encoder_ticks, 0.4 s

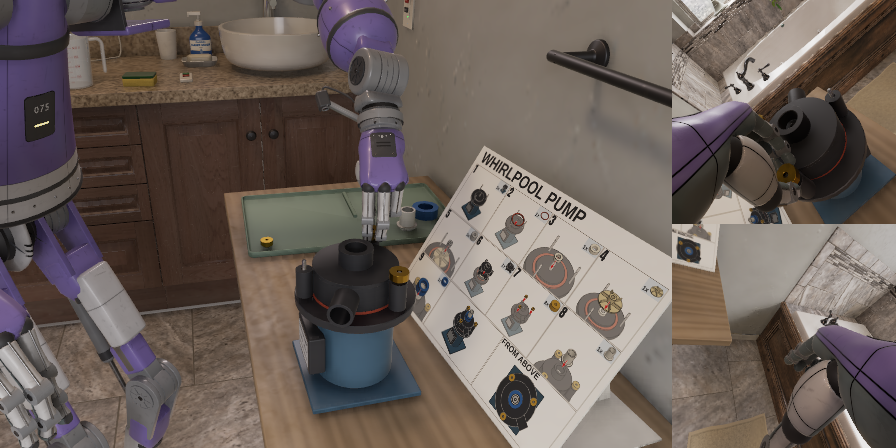R joints 16 27 25 130 36 -94 1, 391 -344 222, 0 0 -100, 100 0 0, 96, tips 15 -12 123, 21 106 124, 4 106 125, -13 107 122. L joints 117 44 -120 92 109 -29 -25, 533 130 205, 0 1 -100, -51 86 1, 18, tips 16 -29 125, 23 -63 125, 6 -62 125, -11 -44 55. Torso joints 469. Base. Camera 828 -572 596, -40 80 -45, 89 45 1
2235,2359,2328,3531,2460,975,2058,96,15,-12,123,21,106,124,4,106,125,-13,107,122,3374,2553,688,3098,3287,1717,1768,18,16,-29,125,23,-63,125,6,-62,125,-11,-44,55,469,0,0,2048

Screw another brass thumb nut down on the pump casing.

2233,2358,2327,3530,2458,978,2057,96,15,-12,123,21,106,124,4,106,125,-13,107,122,3332,2562,746,3083,3291,1680,1717,21,16,-28,124,23,-64,125,6,-64,125,-10,-43,56,470,0,0,2048
